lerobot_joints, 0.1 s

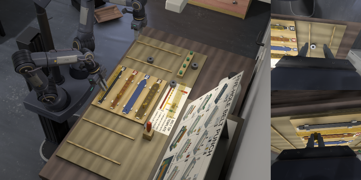R joints -41 4 5 118 -37 60 61, 355 -67 92, 42 0 -91, 0 100 0, 12. L joints -27 3 -24 82 -19 96 1, 386 302 194, 0 0 -100, 0 100 0, 52. Torso joints 583. Base. Camera 1013 -1100 1524, -27 58 -77, 91 42 1
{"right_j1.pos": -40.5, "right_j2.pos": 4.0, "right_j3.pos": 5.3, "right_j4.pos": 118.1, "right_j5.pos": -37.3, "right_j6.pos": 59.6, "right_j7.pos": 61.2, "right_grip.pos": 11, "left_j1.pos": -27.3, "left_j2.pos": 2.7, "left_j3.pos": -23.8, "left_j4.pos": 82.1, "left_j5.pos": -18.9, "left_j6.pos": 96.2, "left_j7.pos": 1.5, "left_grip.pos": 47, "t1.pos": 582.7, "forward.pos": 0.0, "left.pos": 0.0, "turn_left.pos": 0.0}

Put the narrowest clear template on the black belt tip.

{"right_j1.pos": -40.4, "right_j2.pos": 4.7, "right_j3.pos": 5.3, "right_j4.pos": 119.5, "right_j5.pos": -37.9, "right_j6.pos": 57.6, "right_j7.pos": 62.6, "right_grip.pos": 8, "left_j1.pos": -27.3, "left_j2.pos": 2.7, "left_j3.pos": -23.8, "left_j4.pos": 82.1, "left_j5.pos": -18.9, "left_j6.pos": 96.2, "left_j7.pos": 1.5, "left_grip.pos": 47, "t1.pos": 582.8, "forward.pos": -0.2, "left.pos": 0.2, "turn_left.pos": 0.0}
